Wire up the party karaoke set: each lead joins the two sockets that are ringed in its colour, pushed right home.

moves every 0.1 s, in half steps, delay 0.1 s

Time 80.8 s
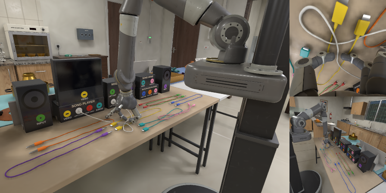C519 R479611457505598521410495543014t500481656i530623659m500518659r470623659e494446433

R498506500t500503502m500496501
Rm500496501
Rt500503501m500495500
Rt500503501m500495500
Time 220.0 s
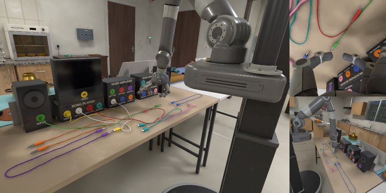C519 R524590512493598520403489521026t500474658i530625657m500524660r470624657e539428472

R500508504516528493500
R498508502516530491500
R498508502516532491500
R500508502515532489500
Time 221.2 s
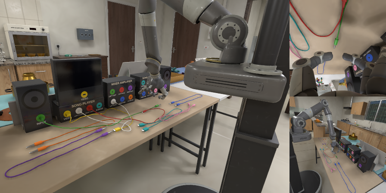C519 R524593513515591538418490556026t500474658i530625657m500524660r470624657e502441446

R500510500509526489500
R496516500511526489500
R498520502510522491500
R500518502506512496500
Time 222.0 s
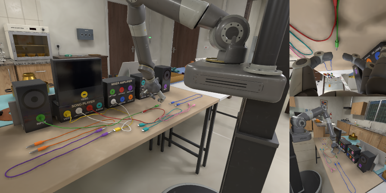C519 R524598514530586541430491571026t500474658i530625657m500524660r470624657e491454435

R500500500
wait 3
R498504500500494500500t500499500m500501500
R496506498500484500500
R496508496500476500500
R496512496500470500500
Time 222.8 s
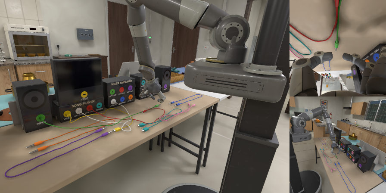C519 R523599514528586542426491566027t500474658i530625657m500524660r470624657e491454435

R496526498500472500500
R496538498500476500500
R498542500500486500500
R500540500
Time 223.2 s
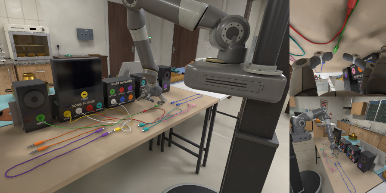C519 R522604513519586547414492550028t500473658i530625657m500524660r470624657e488459435

R500528500
R500516500
R498510500t500504501m500496500
Rm500495500
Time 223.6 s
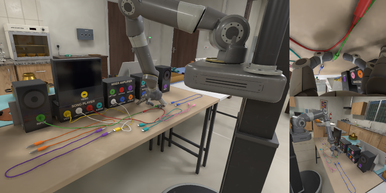C519 R522610513518586547413492548027t500474656i530625657m500525660r470624657e487465436

R496508500m500495500
Rt500502502m500495500
Rm500495500
Rt500502502m500495500
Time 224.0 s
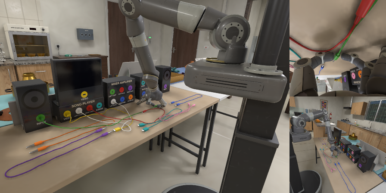C519 R523610513518586547413492548019t500478656i530625656m500520660r470624657e487465436

Rt500502502m500495500
Rt500503502m500495500
Rt500503502m500495500
Rt500502500i500498502m500494497r500499501
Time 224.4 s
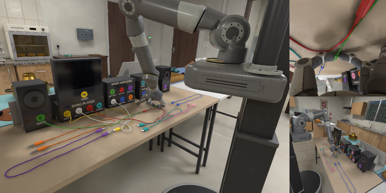C519 R523610513518586547413492548011t500479656i530625656m500514660r470624657e487465436

Rt500509495i500493506m500483488r500495505
Rt500517490i500493506m500473479r500493506
Rt500518489i500493506m500471478r500492506
Rt500521488i500493506m500469477r500492506
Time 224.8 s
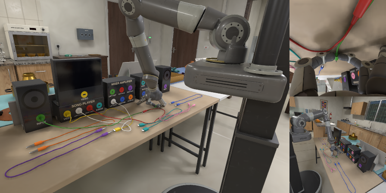C519 R522610513518586547413492548007t500481656i530623658m500511659r470620661e487465436

Ri500492506r500495504
Rr500498502
Ri500492506r500499500
hold
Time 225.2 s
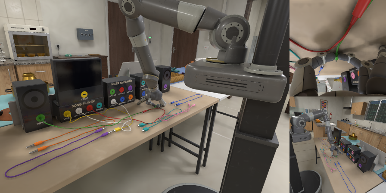C519 R522610513517586547413491548007t500481657i530621660m500511659r470609669e487465436

R498500502
R498490502
R502476500i500492506m500468475r500505497
R504466500t500519487i500492506m500470477r500505497
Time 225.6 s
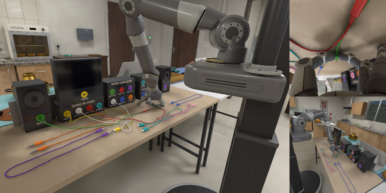C519 R522609513517586547413491548006t500481657i530619662m500511660r470603674e487464436

R500456500t500516490i500492505m500474482r500503498
R500452500t500513492i500492505m500479486r500498501
R500460500t500510494i500492505m500484490r500498501
R500476502i500492505m500485491r500498501
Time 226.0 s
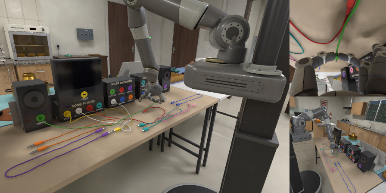C519 R522601513517586547413491548006t500481657i530609669m500511660r470606672e490455434

R500490500i500492504
R500498500i500494503
Ri500495502r500499500
Ri500496502
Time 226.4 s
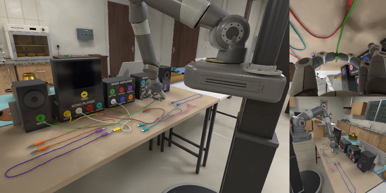C519 R522597513518586547413491548006t500481657i530599675m500511660r470603673e491452433

R500498500
R498486498r500497501
R496470494498498500500
R489458489490490505500r500496502
R483452483482480507500t500511493m500483490r500496502
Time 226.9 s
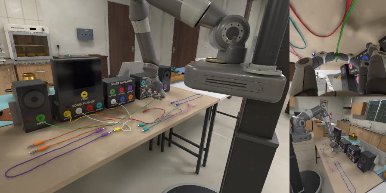C519 R521593512517587547412492548006t500481657i530594677m500511660r470599674e493448433

R479456479478474507500t500513492m500480487r500496502
R473462476478472507500t500515490m500477484
R466468470478472507500t500517489m500474482
R464472470478470505500t500519487m500471479
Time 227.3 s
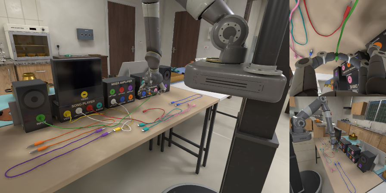C519 R516584507505593536406493532006t500481657i530594677m500511660r470595676e510429442

R460474468478468505500t500521486m500469476
R456478466480468503500t500521485
R452482465484466501500t500523485m500467475
R450486461488464501500
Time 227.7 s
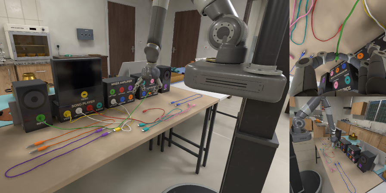C519 R509579501496597524401493513006t500482658i530594677m500511660r470595676e529419453

R446490461492464500500
R444496461498464500500
R444502461504464502500
R446504463508464502500
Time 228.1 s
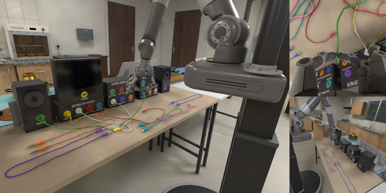C519 R498576492492598516401494486006t500482658i530594677m500511661r470595676e534418455

R450506469510466503500
R450510475512470507500
R453512481514472507500t500520485i500499500m500469477r500498501
R455512483517474509500t500517488i500497501m500473482r500496501e433520422
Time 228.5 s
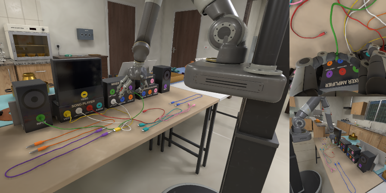C519 R484578484484597520410494457006t500482658i530594677m500511661r470595676e524419446

R455514489517474511500m500474483r500497501e433528422
R454516497519472513500t500519487i500500499m500471480r500499500e434536426
R454516503519474513500t500521485i500501499m500468476r500502499e443540441
R457516511515480511500t500523483i500502499m500466473e454538461
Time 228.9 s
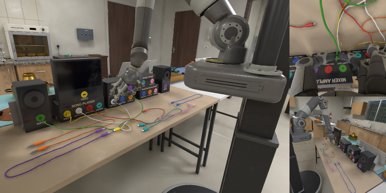C519 R474581482472592527422494438006t500482658i530592677m500511661r470592678e510425431

R465512516510488507500r500502499e469530484
R475506517t500521485m500468476r500501500e484516501
R485502517t500518488i500498501m500472481r500498501e494508508
R487500515t500515490i500494503m500477485r500494502
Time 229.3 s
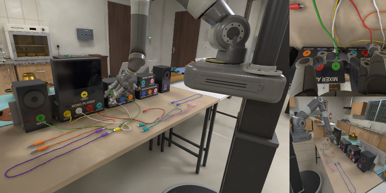C519 R466583485464588530428495430006t500482658i530594676m500511661r470594677e503432427

R491502511t500512492i500496502m500482489r500495502
R494500506i500499500r500499500
R498500502i500503499r500503499
hold
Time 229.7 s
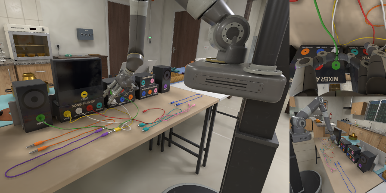C519 R463584487464588531428495430006t500482658i530589678m500511661r470589678e503432428

Ri500503499r500504499
hold
hold
hold
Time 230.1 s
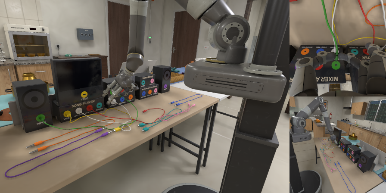C519 R463584487464588531428495430006t500482658i530593677m500511661r470594677e503432428

hold
R496498506500498500500
R493496510
R487494515498498500500
R485494517498496500500
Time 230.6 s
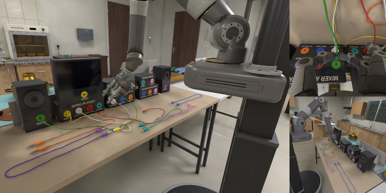C519 R462583489464588530429495430006t500482658i530593677m500511661r470594677e503432430

R487494517
R491498511500500500500
R492498506
R496500504
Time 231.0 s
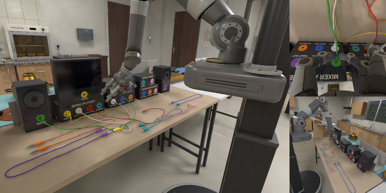C519 R459582492464588529430495429006t500482658i530593677m500511661r470594677e505432434

R496500506
R494500506
R492500506
R492500506
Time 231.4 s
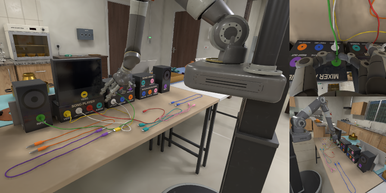C519 R458582493464588529430495429006t500482658i530593677m500511661r470594677e505432435

R494500506
R494500506i500501499m500483490
R494500508500498500500
R494500508500496500500
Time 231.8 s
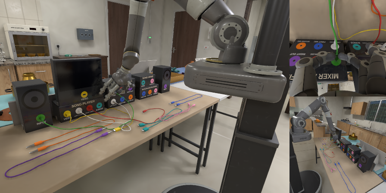C519 R457582494464588529430495429006t500482658i530593677m500511661r470594677e505433437

R494498506t500514490m500479487r500500499
R496498504t500516489m500476484
Rt500518487m500473481
Rt500520486m500470478r500501500
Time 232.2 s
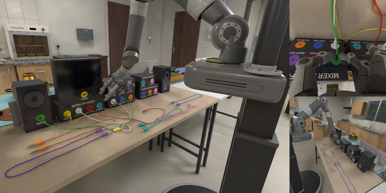C519 R456582495463588529431495428006t500482658i530594676m500511662r470594676e506433439

Rt500522484m500467475
Rt500518488m500473481
R500500502t500506497m500490495r500499500
Rt500499500m500501500
R500500500t500497500m500502500
Rt500496500m500504500
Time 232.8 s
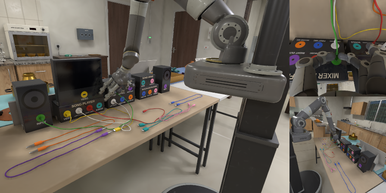C519 R456582495463588529431495428007t500482658i530594676m500512662r470594676e506433439

R504504496502496500500t500495500m500505500
R506506492504494502500t500497500i500514493m500507499r500514493
R504510492506492502500t500500499i500520489m500505499r500520489
R504510496506494502500t500501500
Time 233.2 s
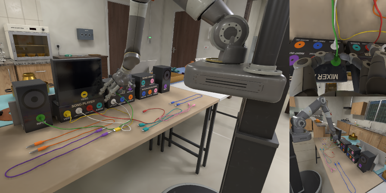C519 R457583494461588529434496425017t500477658i530602673m500518661r470601673e504433437

R502506498502496502500i500515490r500515490
Ri500512491m500500499r500511492
Rt500501500i500509493r500510493
R500500500t500505500i500505495m500495500r500506495
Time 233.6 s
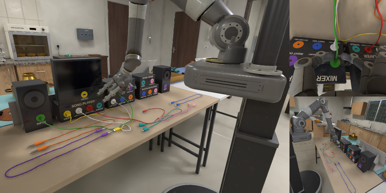C519 R457584494460587529436496423017t500478658i530621660m500519660r470620661e502435434

Rm500495500
Rt500504500m500495500
Rt500504500m500495500
Ri500501500m500495500
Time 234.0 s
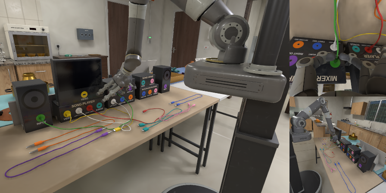C519 R457584494460587530436496424008t500483658i530624657m500514660r470623659e502435434

Rt500499500m500495500
Rm500498500
Rt500508495i500497503m500487492r500500499
Rt500517490i500494505m500476483r500497503
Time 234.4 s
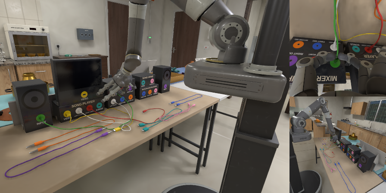C519 R457584494460587530436496424004t500483658i530625656m500510661r470623659e502435434

Rt500523485i500491508m500469475r500494505
Ri500492506r500493505
R496500500i500492506m500470476r500492506
R494500502t500521486i500492506r500492506
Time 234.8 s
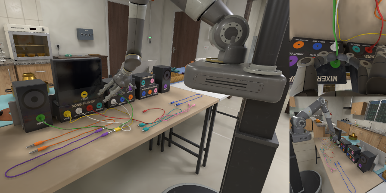C519 R457585494460587530435496424000t500486657i530615665m500508659r470614666e502435434

R494500504i500492505r500492505
R494500506i500492505r500496503
R494500508
R492502508t500521486i500493504r500498501
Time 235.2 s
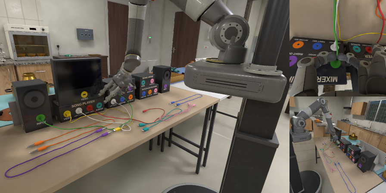C519 R457585494460587530435496424000t500486657i530607671m500508659r470607671e502436435

R490502509r500500499
R486500509
R484498509i500497501m500469477r500497502
R484496509r500492504
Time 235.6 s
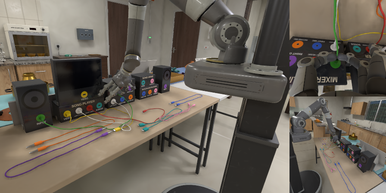C519 R456585495460587530435497424000t500486657i530600674m500508658r470607670e502436435

R489496511i500497501r500493504
R491496513i500496501
R491498513r500497501
R491498511
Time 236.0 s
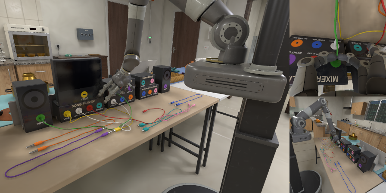C519 R455585496460587530435496424000t500486657i530595676m500508658r470600675e502436437

R491498511
R489496511r500497501
R489496511
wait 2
R485496513
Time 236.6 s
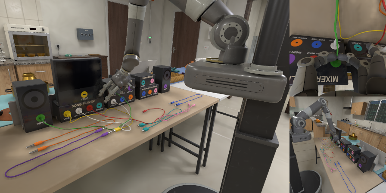C519 R455585497461587530435497424000t500486657i530594676m500508658r470595676e502436437

R483494515
R481494519
R479494521
R479494523
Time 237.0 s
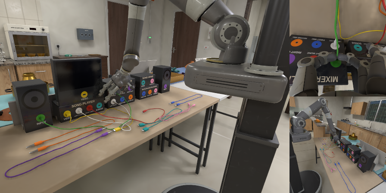C519 R455585497461587529435497424000t500486657i530594676m500508658r470595676e502436438

hold
hold
hold
R485494517
R491496511
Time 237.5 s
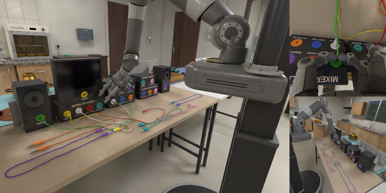C519 R455585497461587529435497424000t500486656i530594676m500508658r470595676e502437438

R496498504500500500500
R502500500
R504500500
R504500498
